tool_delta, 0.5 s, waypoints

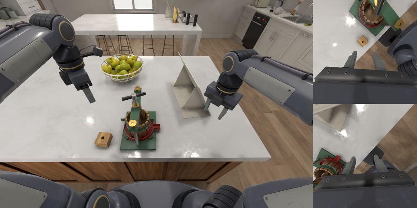R 238 404 330, 0 100 -1, 70 0 -72, 53. L -256 326 348, 0 100 1, 60 0 -80, 46. Base. Head 0 47. Camera 682, 0 73 68, 100 0 0

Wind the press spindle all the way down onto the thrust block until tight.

R500500500 L416480556500500459500 B500500500 E500500
